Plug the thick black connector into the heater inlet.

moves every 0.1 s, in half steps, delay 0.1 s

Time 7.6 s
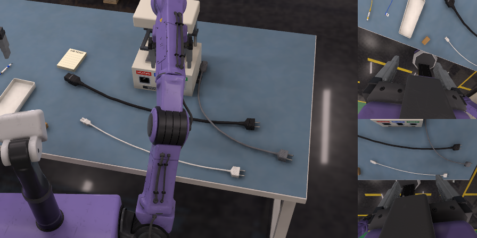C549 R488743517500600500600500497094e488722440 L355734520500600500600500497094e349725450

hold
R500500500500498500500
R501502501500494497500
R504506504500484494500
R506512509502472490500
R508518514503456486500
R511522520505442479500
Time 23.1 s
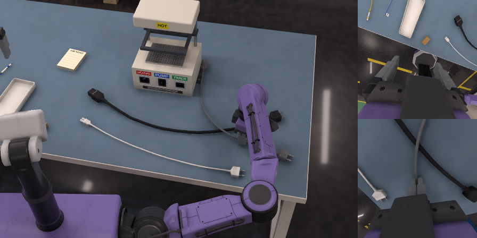C549 R543818505494600503540500591005e546774420 L355734520500600500600500497094e349725450

R462500515500472500500
hold
hold
hold
hold
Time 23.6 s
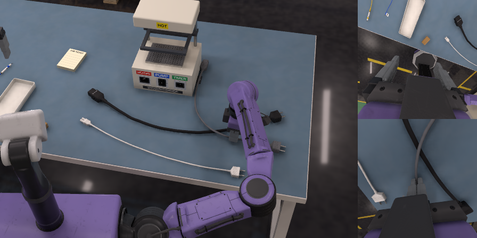C549 R538818507494600502526500597005e545772423 L355734520500600500600500497094e349725450

hold
R500500500500500500540
R500500500500500500540
R500500500500500500540
R500500500500500500512
hold
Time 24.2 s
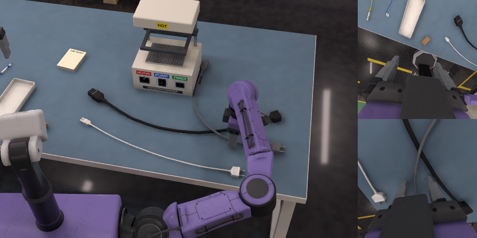C549 R537818507494600502526500597053e545772423 L355734520500600500600500497094e349725450

hold
R497488500
R489468503
R467444509
R437426522
R407422534500502500500
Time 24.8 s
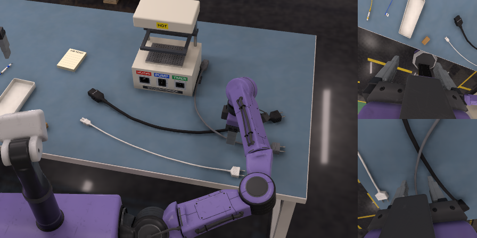C549 R534812508494600502526500597053e544769424 L356734520500600500600500497094e349725450

R386430543500506503500
R372444551501510504500e459444559
R365458556503514506500
R360468557504516507500
R358476557504516507500
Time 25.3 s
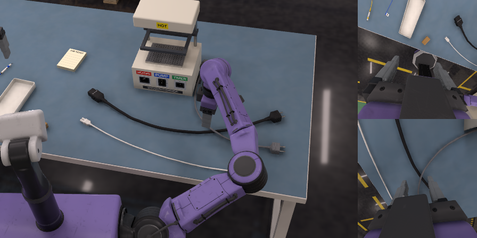C549 R514801516492600503531500595053e538760433 L355734520500600500600500497094e349725450

R356484558504516507500
R355490560506516509500e437466570
R356494561506518509500e432472568
R356498561506518509500e428478569
R356502561506518509500e421480568
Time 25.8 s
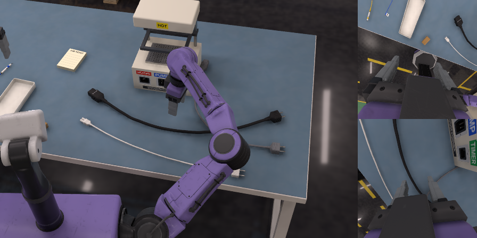C549 R485798528488599507542499591053e524751448 L355734520500600500600500497094e349725450

R355506560506516509500e415484568
R353508561506516509500e410490568
R355510562506516509500e404494565
R356512561504518507500e398502565
R356516561504518507500
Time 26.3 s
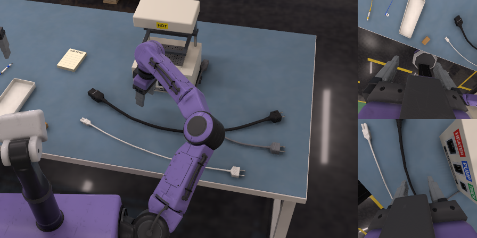C549 R460800539485598510551499586053e510749458 L355734520500600500600500497094e349725450

R356518561506518509500
R356520561506518509500
R365522558506516509500
R376522553506516506500
R396520545506512506500
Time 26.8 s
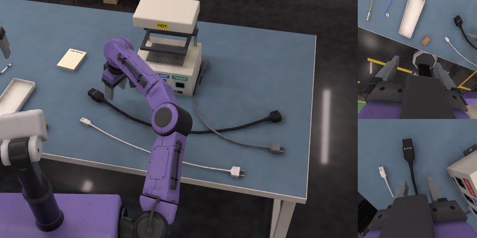C549 R432803551482597514561500579053e484753470 L355734520500600500600500497094e349725450

R417516535504510504500
R444512526
R469508516503504503500
hold
hold
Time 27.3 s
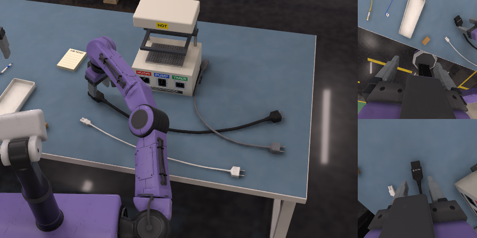C549 R421806555481597516564500577053e472757473 L355734520500600500600500497094e349725450

hold
hold
R497516506
R494536508
R490556513
R488566514
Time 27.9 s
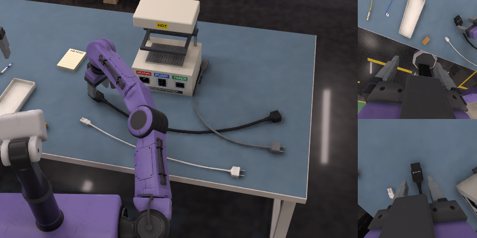C549 R420810556480597516564500576053e471759474 L355734520500600500600500497094e349725450

R488562511e490536513
R489550508
hold
R497514503
hold
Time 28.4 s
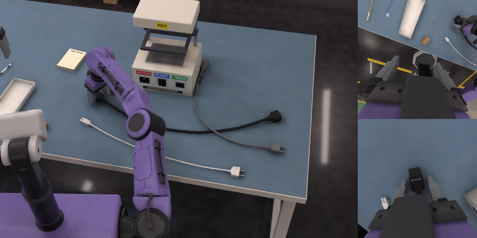C549 R418818558480597516565500576053e469764475 L355734520500600500600500497094e349725450

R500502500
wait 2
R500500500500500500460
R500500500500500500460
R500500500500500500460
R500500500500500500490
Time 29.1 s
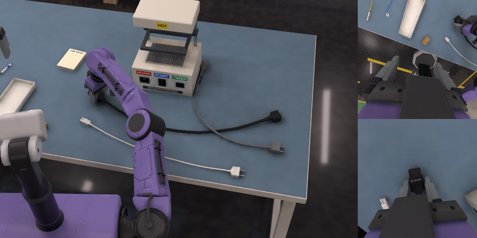C549 R418819558480597516565500576033e469765475 L355734520500600500600500497094e349725450

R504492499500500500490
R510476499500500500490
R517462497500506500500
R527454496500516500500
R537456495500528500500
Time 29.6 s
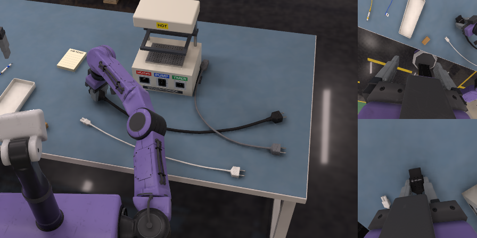C549 R420815558481597517566500575033e471762475 L355734520500600500600500497094e349725450

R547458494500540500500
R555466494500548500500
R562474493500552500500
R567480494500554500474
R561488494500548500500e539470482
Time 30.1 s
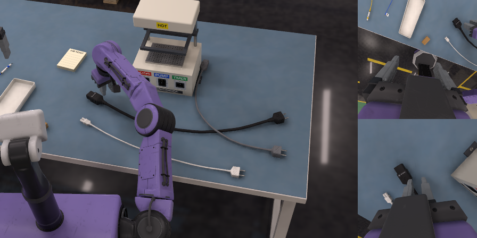C549 R430809557486597522585500553023e478753471 L355734520500600500600500497094e349725450

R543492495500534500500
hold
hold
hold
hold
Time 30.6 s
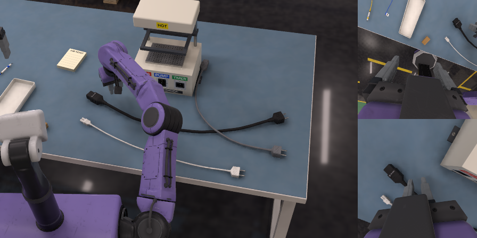C549 R435808556490597524592500540005e482751470 L355734520500600500600500497094e349725450

R499500499500498500540
R489498500500488500540
R477498497500478500540
R466496497500466500514
R459496495500460500500
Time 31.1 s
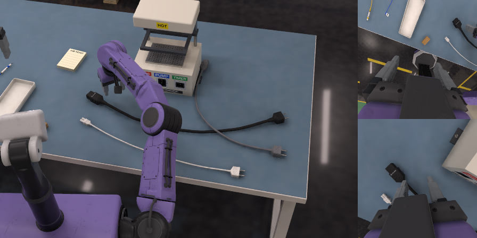C549 R433807556489597523589500545054e481752470 L355734520500600500600500497094e349725450

R453498495500456500500
R453500495500454500500
R453504492500452500500
R456510492500454500500
R458520491500456500500
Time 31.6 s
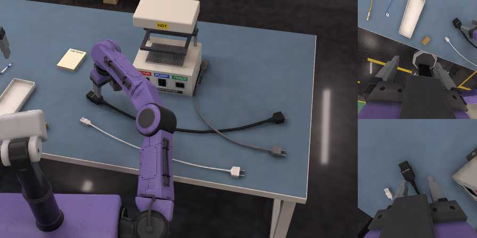C549 R424808555482597518571500571054e477756472 L355734520500600500600500497094e349725450

R462534495500462500500
R468546498500472500500
R474554502
R482550504
R487542504
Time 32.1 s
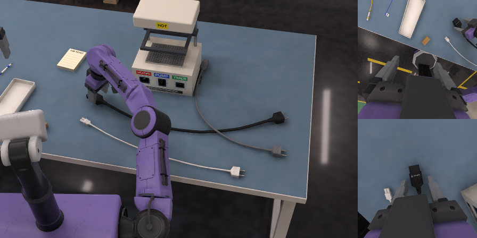C549 R418815555479597515557500582054e473761474 L355734520500600500600500497094e349725450

hold
hold
hold
R500502500
hold
hold
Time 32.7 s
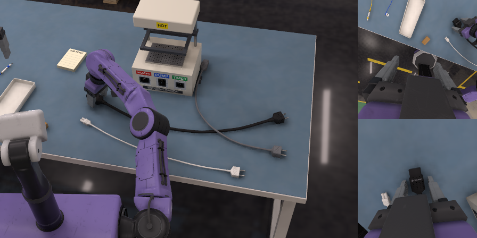C549 R417819555479597515557500582054e472762475 L355734520500600500600500497094e349725450

R500500500500500500460
R500500500500500500460
R500500500500500500460
R500500500500500500490
R503492500500500500490
R508478500500500500490
R516464499500506500500
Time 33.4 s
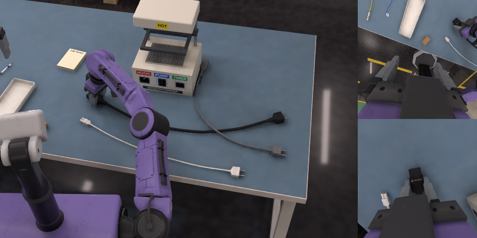C549 R417819555479597515557500582033e472762475 L355734520500600500600500497094e349725450

R526456498500516500500e521478493
R534456498500528500500
R542460498500538500500
R551466498500546500500
R557472498500550500500
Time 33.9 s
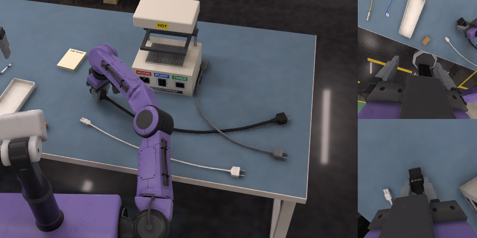C549 R422812555481597517565500576033e476758473 L355734520500600500600500497094e349725450

R559478498500552500500
R562484498499552499500
R562488498499552499500
R562492498499552499500
R564496500500552500500
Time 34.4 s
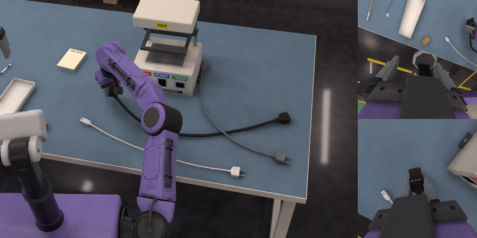C549 R434808555488597523588500547033e483750469 L355734520500600500600500497094e349725450

R564498500500554500500e524480485
R565500501500554500500
R564504500500554500500
R564506503500554500500
R562506504500554500500
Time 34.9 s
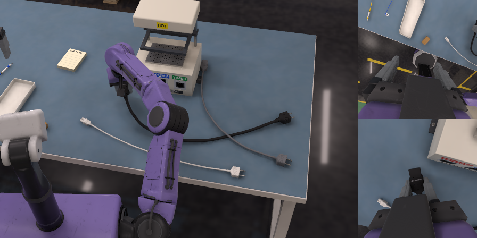C549 R446808555496596526599500515033e487746466 L355734520500600500600500497094e349725450

R559506504499550499500
R554506507499544499500
R545504506499536499500
R534504506500530500500
R523502503500520500500
